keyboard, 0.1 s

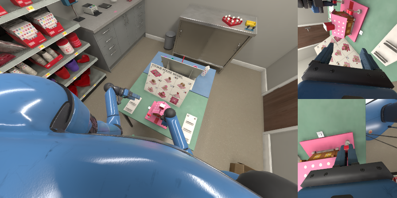R 137 834 230, 0 100 -1, -47 -1 -88, 11. L -108 720 411, 80 60 -3, -57 77 29, 80. Base. Camera 913, 0 87 49, 100 0 0

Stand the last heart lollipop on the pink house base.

R> z13
